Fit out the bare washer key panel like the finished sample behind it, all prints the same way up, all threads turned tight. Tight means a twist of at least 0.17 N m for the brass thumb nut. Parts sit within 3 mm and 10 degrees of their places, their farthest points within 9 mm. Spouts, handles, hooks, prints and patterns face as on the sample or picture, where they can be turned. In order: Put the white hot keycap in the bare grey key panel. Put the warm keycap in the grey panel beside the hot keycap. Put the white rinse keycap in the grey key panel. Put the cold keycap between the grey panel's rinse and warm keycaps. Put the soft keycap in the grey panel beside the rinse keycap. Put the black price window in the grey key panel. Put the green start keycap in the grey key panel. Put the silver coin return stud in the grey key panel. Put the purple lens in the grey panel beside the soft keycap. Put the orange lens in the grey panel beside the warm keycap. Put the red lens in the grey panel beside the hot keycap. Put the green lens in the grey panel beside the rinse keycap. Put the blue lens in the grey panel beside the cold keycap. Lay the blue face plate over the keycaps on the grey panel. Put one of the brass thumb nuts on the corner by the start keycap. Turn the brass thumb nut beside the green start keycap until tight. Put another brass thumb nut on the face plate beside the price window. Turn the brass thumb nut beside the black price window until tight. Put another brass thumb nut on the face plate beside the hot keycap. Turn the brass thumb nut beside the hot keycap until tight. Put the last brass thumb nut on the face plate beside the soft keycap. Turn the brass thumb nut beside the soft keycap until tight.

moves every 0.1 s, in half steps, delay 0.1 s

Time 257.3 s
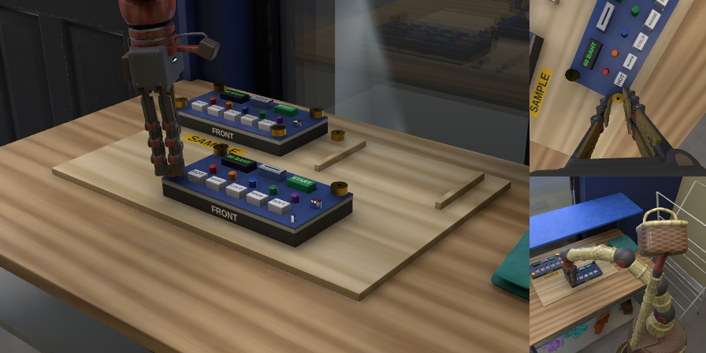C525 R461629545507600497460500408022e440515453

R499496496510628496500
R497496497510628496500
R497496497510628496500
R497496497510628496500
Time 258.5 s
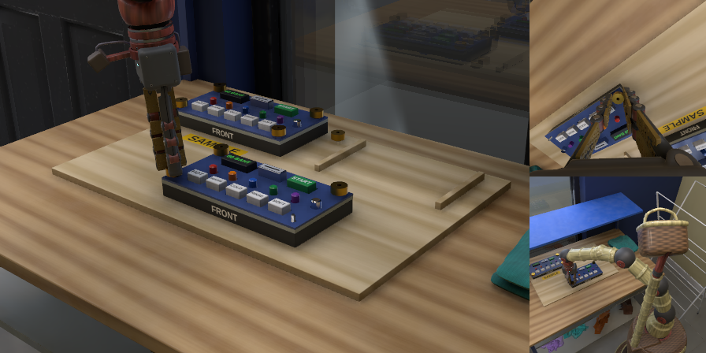C525 R461629545507600497494504600022e439516453

R500496497513628497500
R500496497512628495500
R500496497509628495500
R500496497510624496510
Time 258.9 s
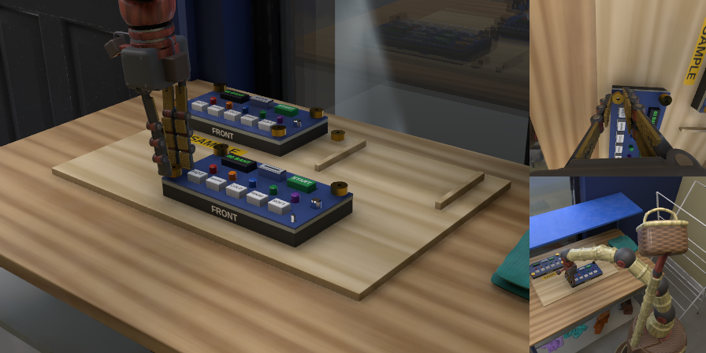C525 R461629545507600497574497567022e440516453

R500496497507598496507
R499496496506566498500
hold
R499496496502500499500
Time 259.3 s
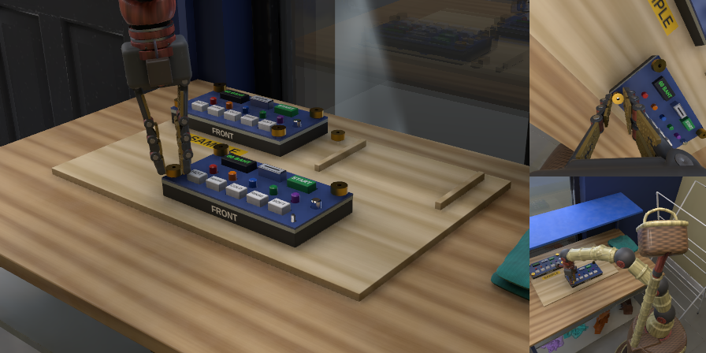C525 R461629545506600497599494513023e440515452

R500496497499470498500
R499494498497446500500
R499494498494416502500
R500494497493390504500
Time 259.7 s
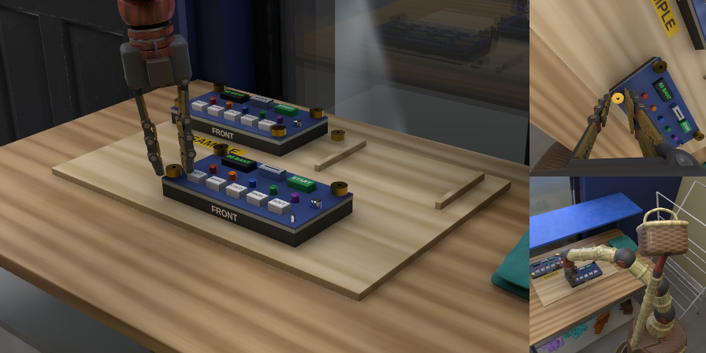C525 R461629545507600497595494530029e439515452

R500496497491376505500
R500498497491374502500
R500498497491374502500
R500496497491374502500
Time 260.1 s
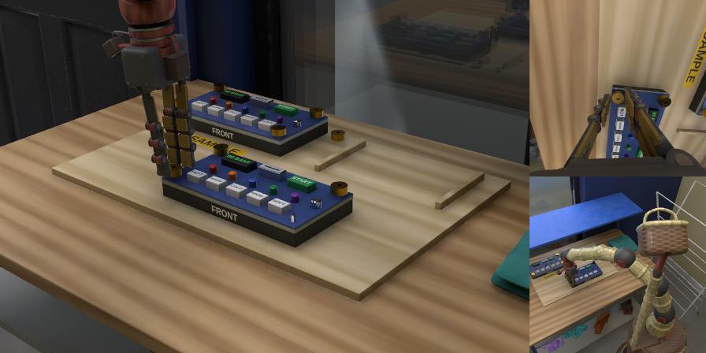C525 R461629545507600498534500594029e439515452

R500494497491374505500
R500496497490372504500
R500496497491372502500
R499496498491374502500
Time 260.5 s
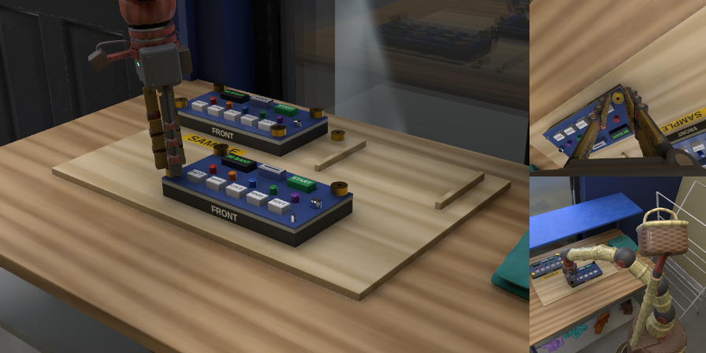C525 R461628545506600497459505591029e440515453

R499494498493374504500
R500496497490374504500
R500498497490374504500
R499498498491374502500
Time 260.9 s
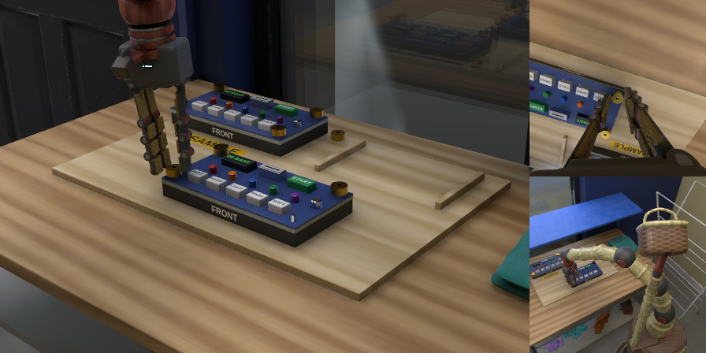C525 R461628545507600497401507515029e440515453

R499496498491372502500
R500496497491372502500
R500496497490374504500
R500498497491374505500
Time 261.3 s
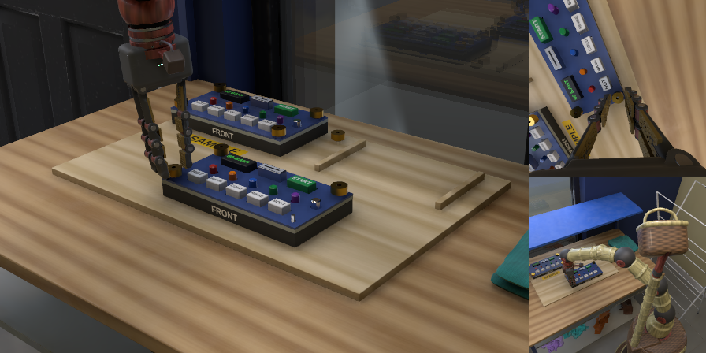C525 R461628545507600497426503433029e440514453

R499496498493374504500
R497494497493374504500
R497494497491374502500
R500496497491372502500
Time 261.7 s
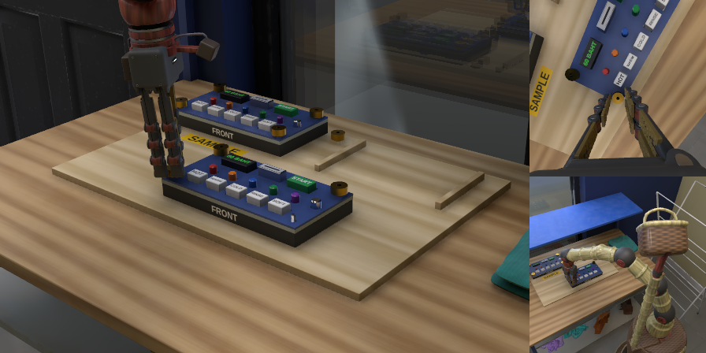C525 R461628545506600498503497400029e440514453

R500498497491372502500
R500496497491378502487
R499496496493404504500
R499496496494434502500
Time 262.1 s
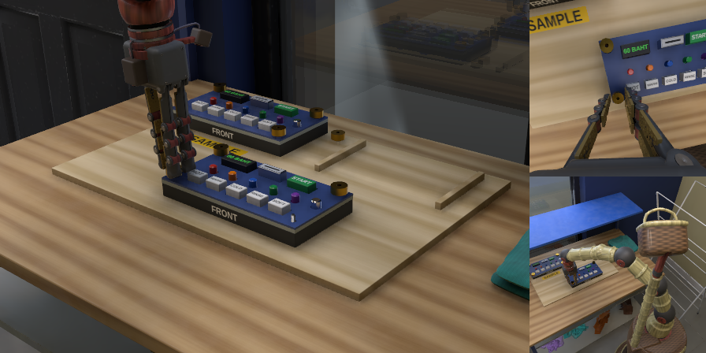C525 R461628545507600497578493437029e440514453

R500496497498466501500
R499496498
hold
R500496497500500500500
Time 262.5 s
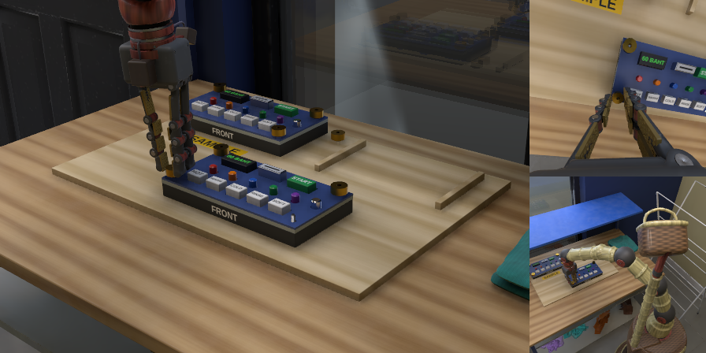C525 R461628545507600498589493456023e440514453

hold
R500496497500500500492
hold
hold
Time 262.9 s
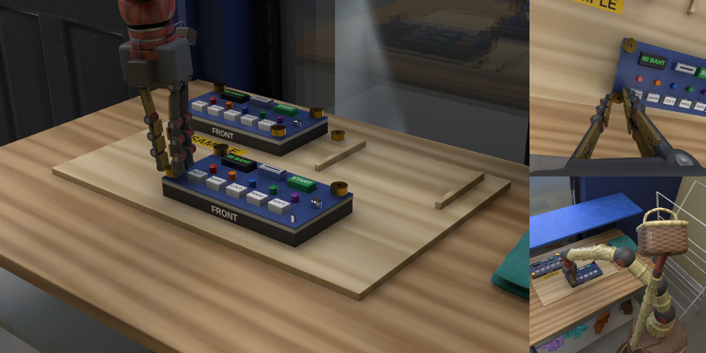C525 R461629545506600497589493456022e440514453

R499496496502524499500
R499496496503550497500
R499496496506586498500
R499496496507610496500
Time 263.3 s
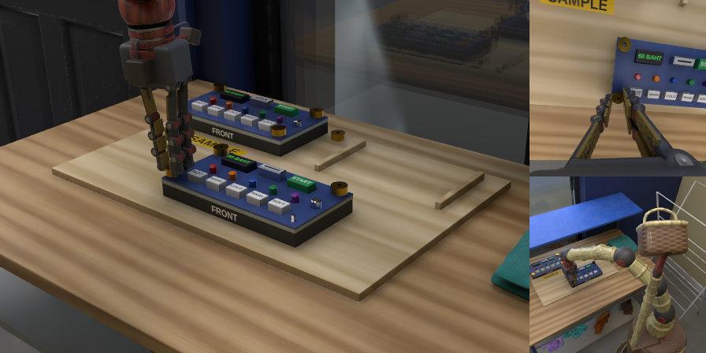C525 R461629545507600497577493437022e440514453

R499496496510626496500
R499496496510628496500
R499496496509628498500
R499496496509628498500
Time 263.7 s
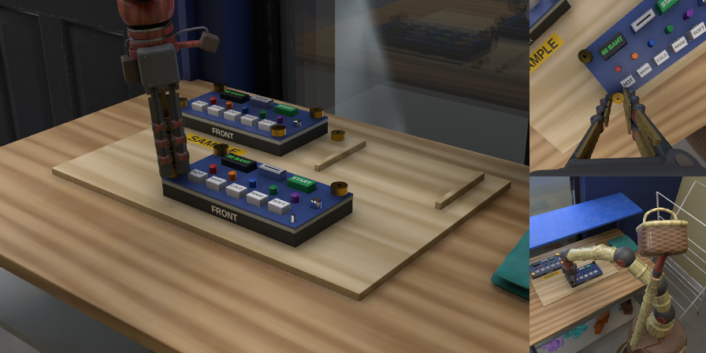C525 R461629545507600498503498400022e439514453

R499496496509628498500
R499496496510630496500
R499496496510630496500
R499496496510628496500
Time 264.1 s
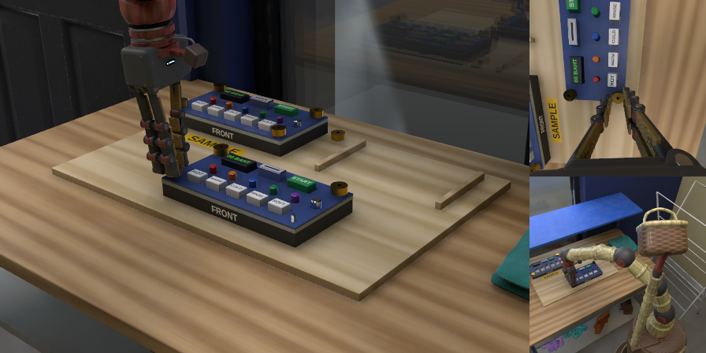C525 R462629545507600497424503435022e440514453

R499498496510628496500
R497498497510628496500
R497498497509630495500
R497498497509628495500
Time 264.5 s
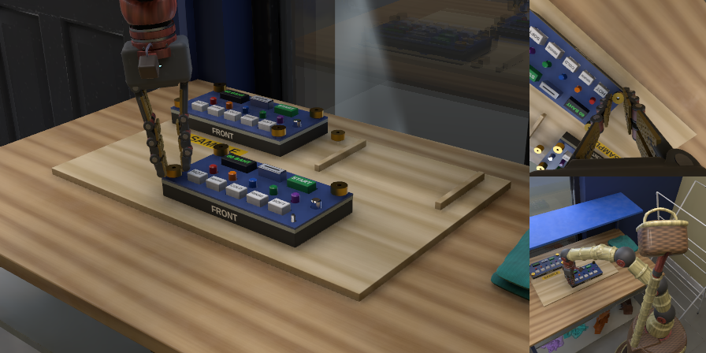C525 R462629545506600498402507517022e440514453

R497498497510628496500
R497496497510628496500
R499496498509628498500
R499496498510628499500
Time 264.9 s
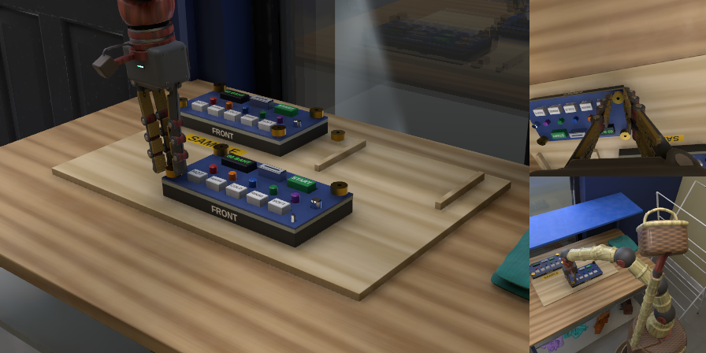C525 R461629545507600497452506587022e439515453

R499496498511628498500
R499496498512628495500
R499496498512628495500
R500498497512628495500
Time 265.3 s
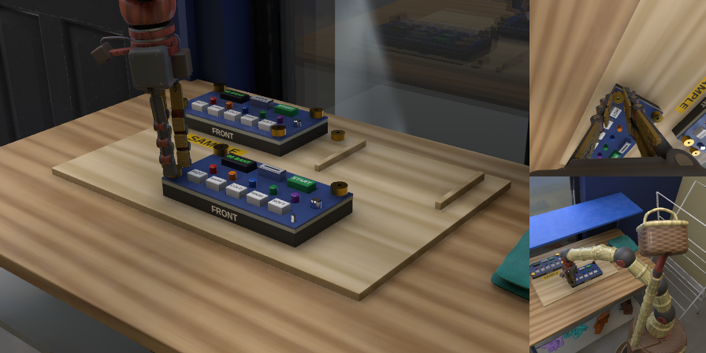C525 R461629545507600497537501593022e440515453

R500496497512628495500
R500496497510624496510
R500496497507598496507
R500496497506566498500
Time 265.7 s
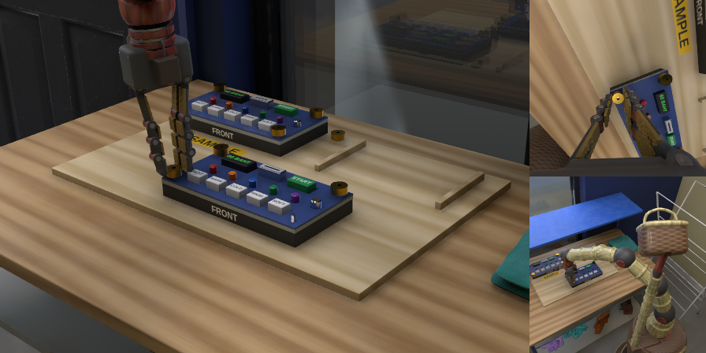C525 R461629545506600497595495532022e440515453

hold
R499496496502500499500
R499496496499470498500
R499496498497446500500
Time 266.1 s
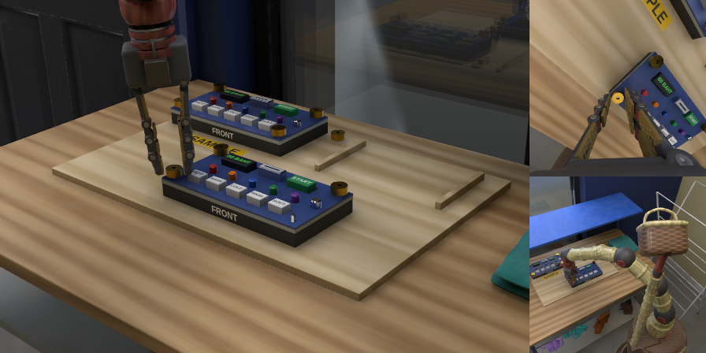C525 R461629545507600498599494516029e439515452

R499494498494416502500
R499494498493392504500
R500496497491378502500
R500498497491376502500
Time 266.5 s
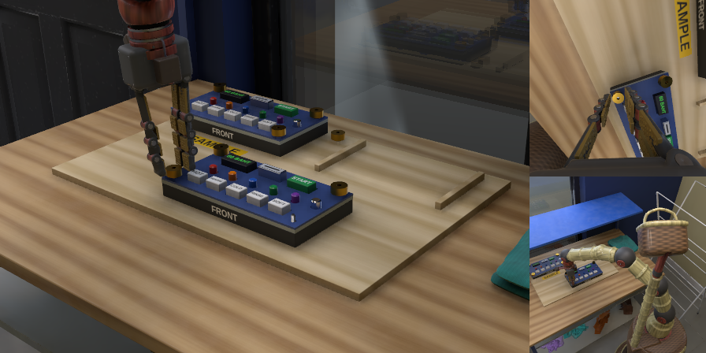C525 R461628545507600498571497570029e439514452

R500498497490376504500
R500496497490376504500
R500496497493376504500
R500494497493376504500
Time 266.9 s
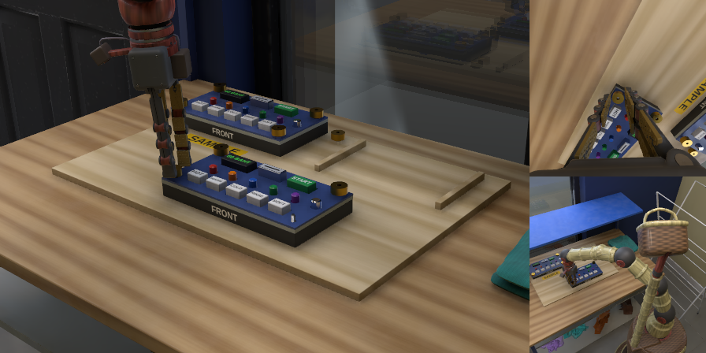C525 R461629545507600497493503600029e440514453

R500494497491376502500
R500496497491374502500
R499498498490374504500
R500496497490376504500
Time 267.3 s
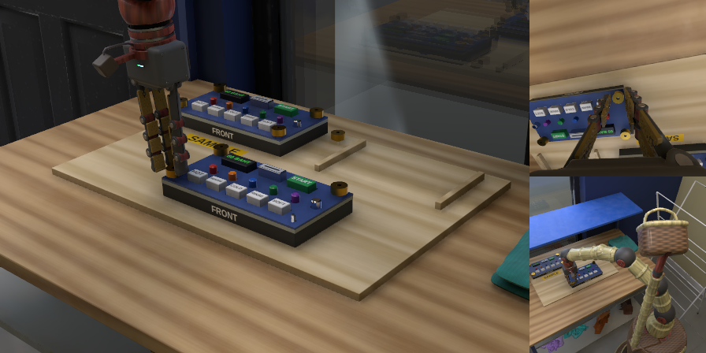C525 R461629545507600498419507559029e440514453

R500496497491376502500
R500496497493376504500
R499496498493376504500
R499498498491376502500
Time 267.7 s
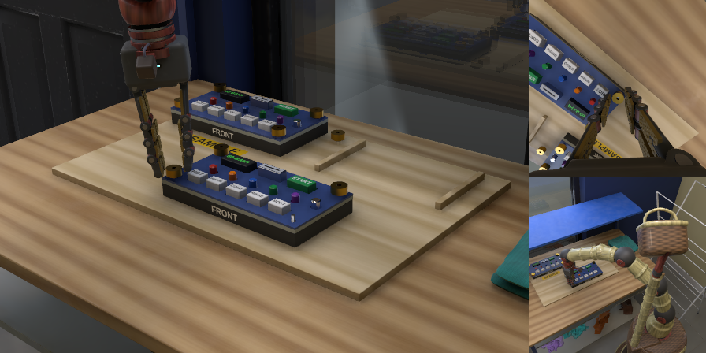C525 R461628545506600497403506477029e440514453

R499498498491376502500
R499496496491376502500
R499494496491376502500
R500494497491376502500
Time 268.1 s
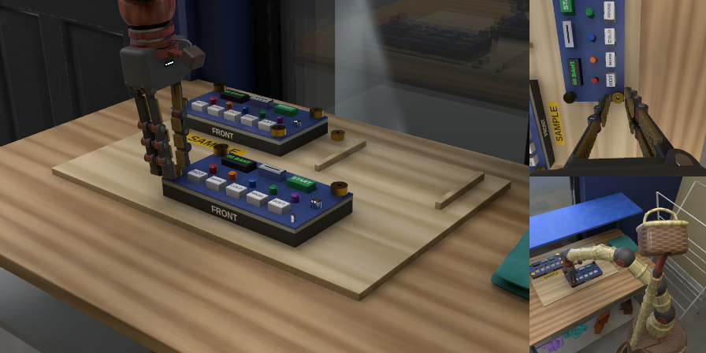C525 R461629545507600497455501411029e440514453

R499494498491374502500
R499496498493380504487
R499496498493404504500
R500496497494434502500
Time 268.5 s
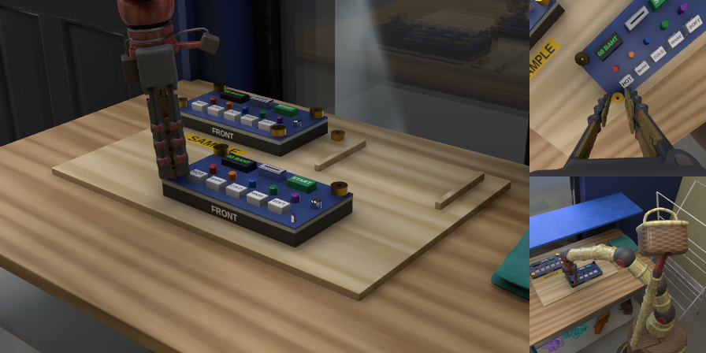C525 R461629545507600498536495407029e440514453

R500496497497466500500
R500498497500488500500
Re500520500
hold
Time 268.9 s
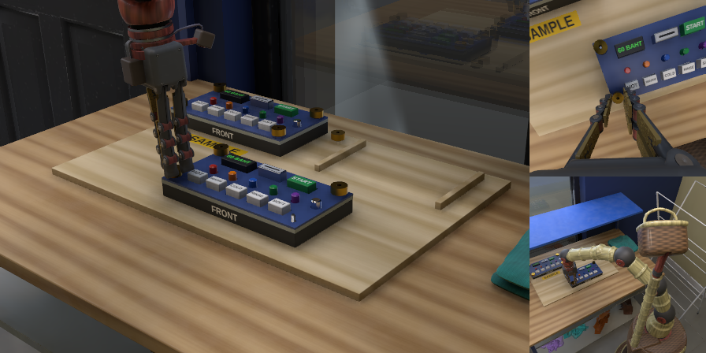C525 R461629545507600497555494417023e440514453

hold
R499496496500500500492
hold
hold
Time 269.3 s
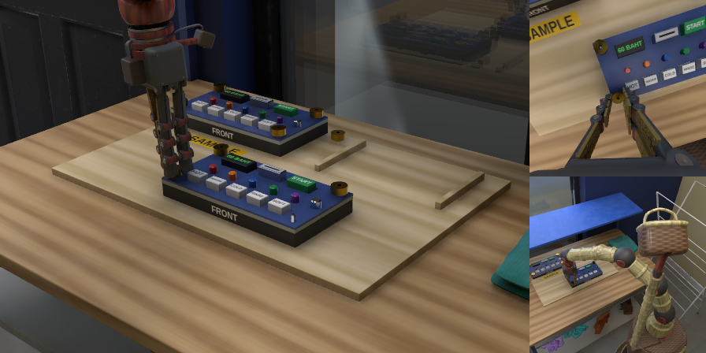C525 R461629545507600497555494417022e440514453

R499496496502524499500
R499496496504550499500
R500496497506584498500
R500496497509608498500
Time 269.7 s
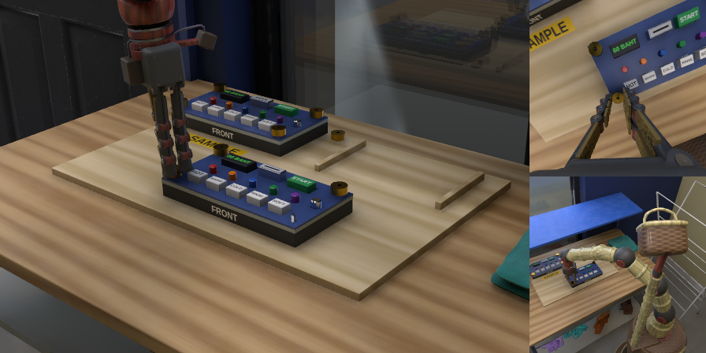C525 R461629545507600497536495407022e439514453

R500496497510624496500
R499496496510626496500
R499496496510624496500
R499496496509624498500
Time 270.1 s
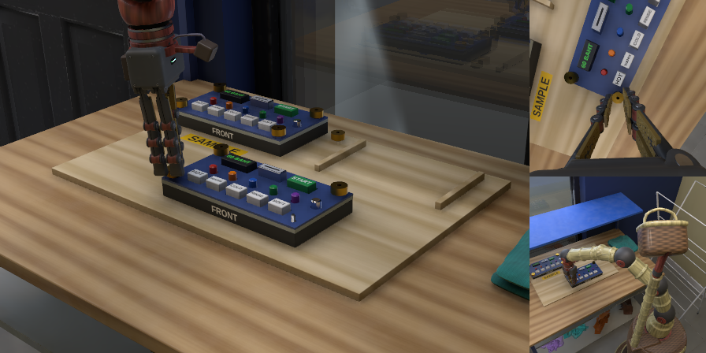C525 R461629545507600497455501411022e439515453

R499496496509626498500
R499496496509626498500
R499496496509626495500
R499496496509624495490
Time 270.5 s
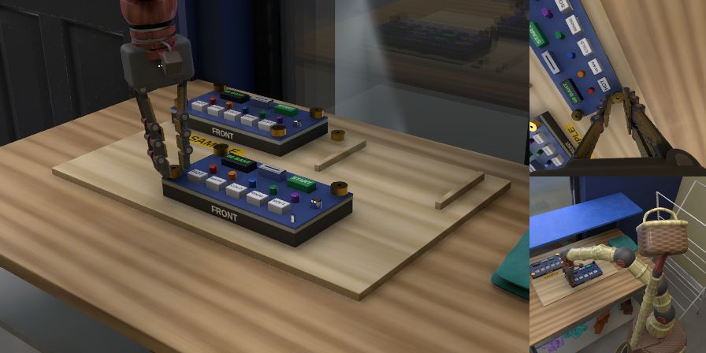C525 R461629545506600497403505477022e440515453

R499496496509624495500
R499496496509624495500
R499496496509626498500
R499496496509626498500
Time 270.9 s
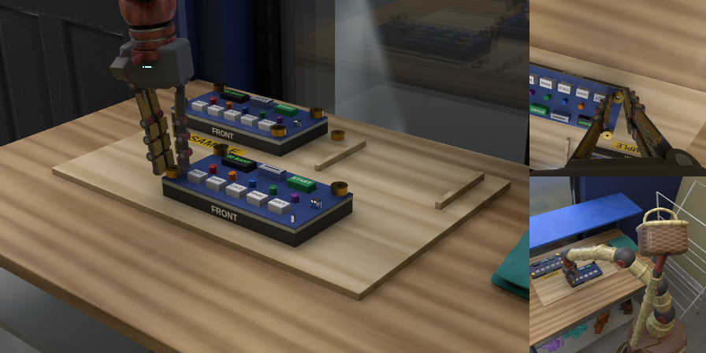C525 R462629545507600497420507559022e440515453

R497496497510626496500
R497498497510624496500
R497498497510624496500
R497498497511620498500
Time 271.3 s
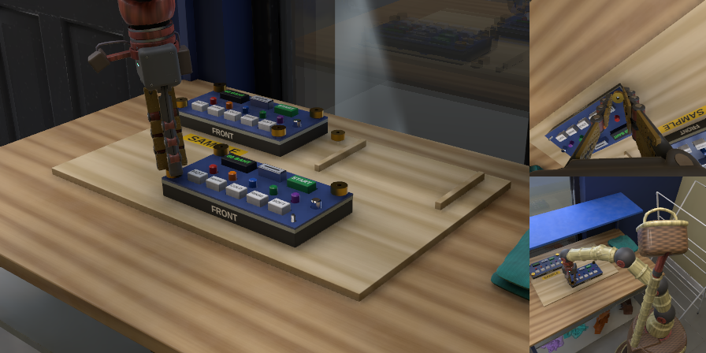C525 R461629545507600497483504598022e439515453

R499496498509598498500
R500496497504568499500
R500496497502536499500
R500496494502516499500
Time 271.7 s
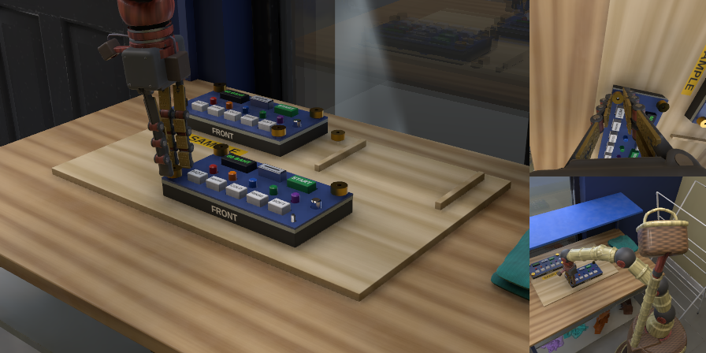C525 R461629545506600497550499586022e439515453

hold
R500496494500502500500
hold
hold
R500496494502524499500
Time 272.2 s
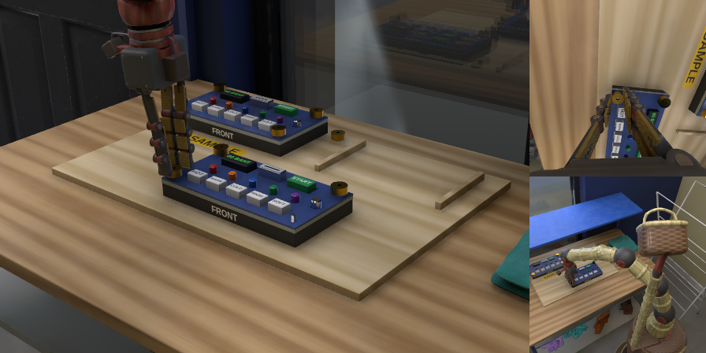C525 R461629545507600498553498585022e439515452

R500496494503548500500
R500496494504564499500
R500496494503570497500
R500496494505574496500
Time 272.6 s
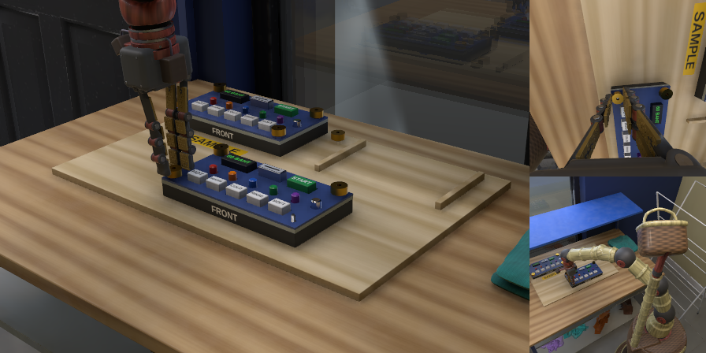C525 R461629545506600498576497565022e440515452

R500496494505574496500
R499496498506564498500
R500496497504552499500
R500496497503532500500
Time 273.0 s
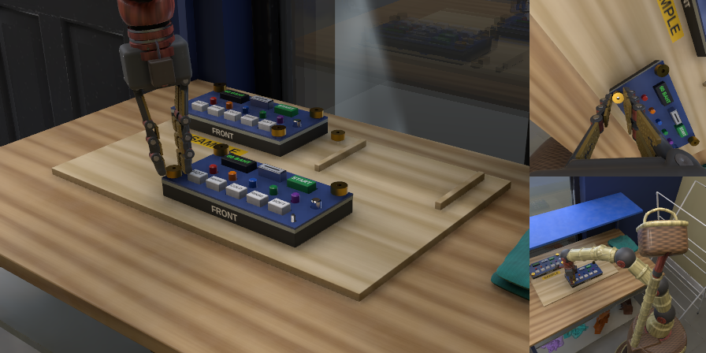C525 R461629545507600498597494524022e439515452

R500496497502514499500
hold
R499496496499502498500
hold
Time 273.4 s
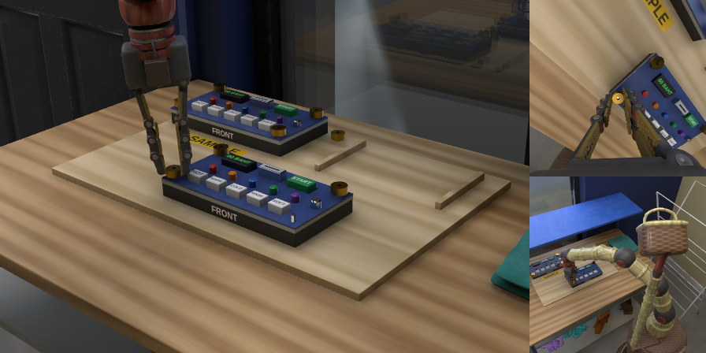C525 R461629545506600498599494514022e440515452

Re500518503
hold
hold
hold
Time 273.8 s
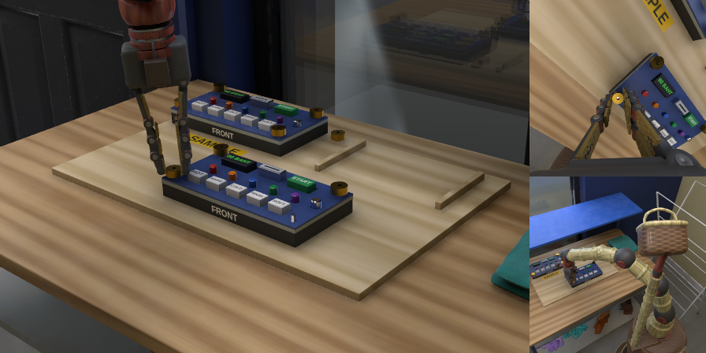C525 R461629545506600497599494514022e439516452

hold
R499496496500500500510
R499496496500500500507
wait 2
R500496497
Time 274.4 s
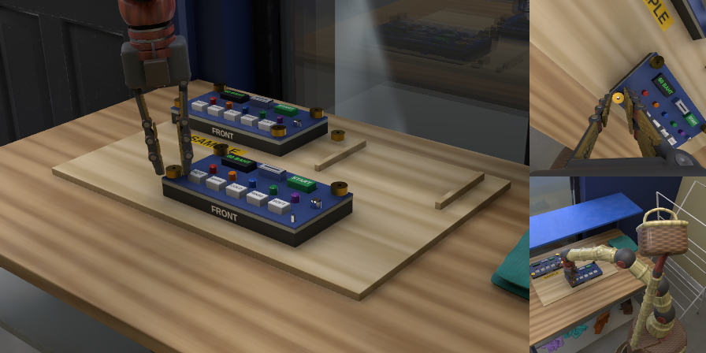C525 R461629545506600497599494514029e439516452

hold
R500496497500496500500
R500496497500478500500
R499494498497452500500
R499494498496424501500
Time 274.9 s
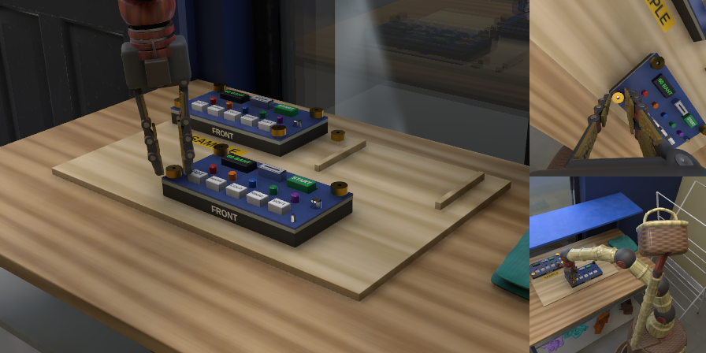C525 R461629545507600498597494523029e439516452

R499496498494406502500
R500496497493396504500
R500496497491394502500
R500498497491392502500
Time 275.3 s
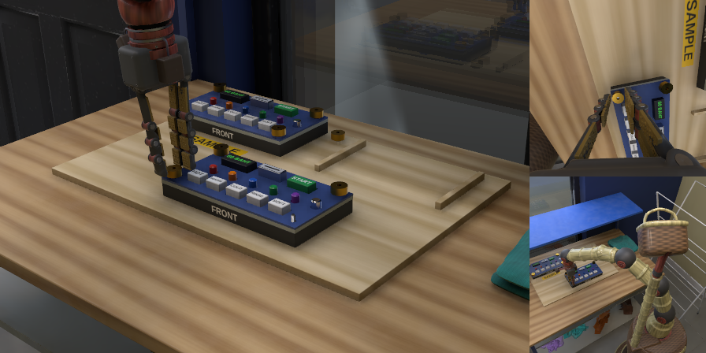C525 R461628545507600498563498578029e439515452

R499498496493396504487
R500498497494416502500
R500496497496440501500
R500496497498466501500
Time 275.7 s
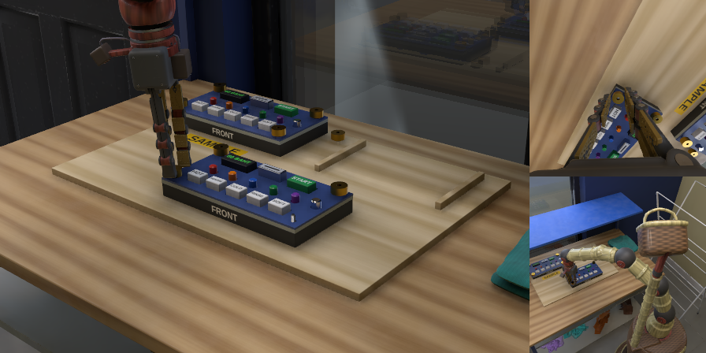C525 R461629545507600497504502600029e439515453

hold
hold
hold
hold
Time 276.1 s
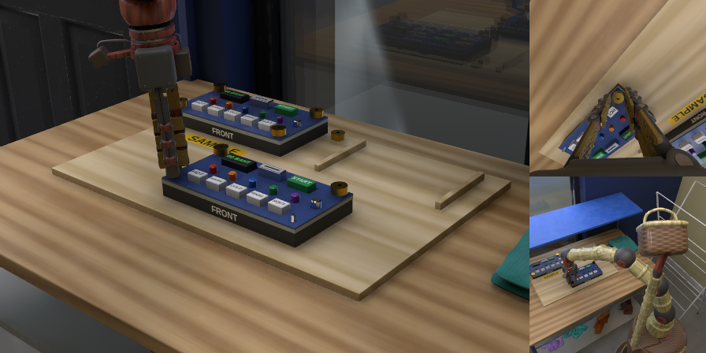C525 R461629545506600498493503600029e440515452

hold
hold
R500496497502524499490
R500496497503550497490
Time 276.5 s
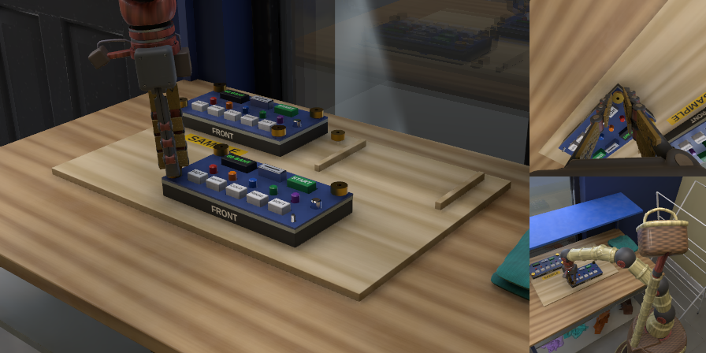C525 R461629545506600498494503600022e440515452

R500496497506574498490
R502496496506588498500
R500496497509598498500
R499496498507598496500
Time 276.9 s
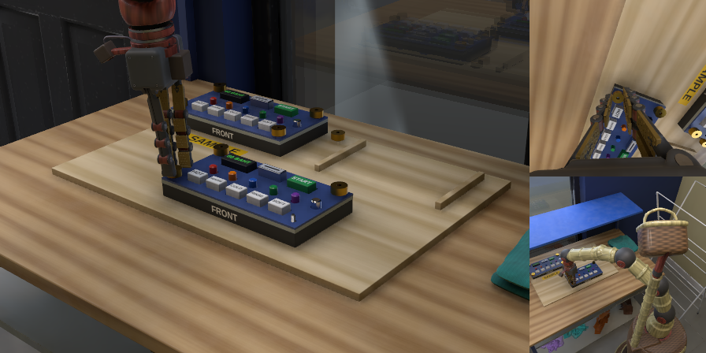C525 R461629545506600497544500590023e440515452

R500496497507598496500
R502496496506596498500
R500496494506582498500
R500496497506562498500
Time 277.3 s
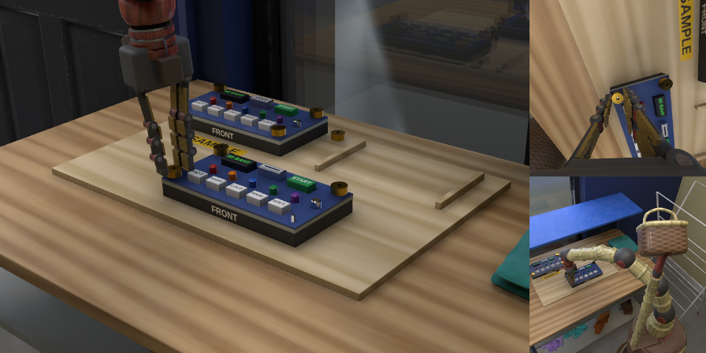C525 R461629545506600497590496544023e440515452

R500496497503534497500
R500496497502514499500
hold
hold
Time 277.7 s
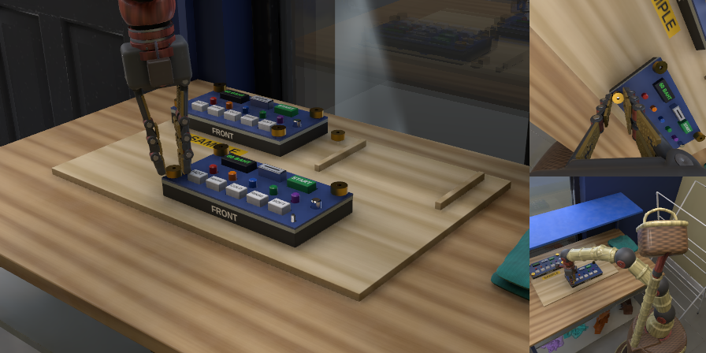C525 R461629545506600498597494524022e440515452

R500496497500502500510
R500496497500502500507
hold
hold
hold
